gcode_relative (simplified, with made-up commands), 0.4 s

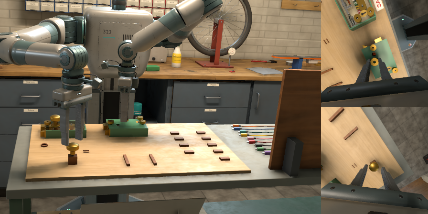R 714 -228 977, 0 0 -100, 71 -71 0, 52. L 454 -20 960, 0 0 -100, -96 26 0, 29. Base. Camera 2021 -291 1481, -93 24 -28, 23 97 7

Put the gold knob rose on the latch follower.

T2 G91 G1 X-3.1 Y-7.4 Z-1.8 A2.7 B-0.8 C0.0 S20.4
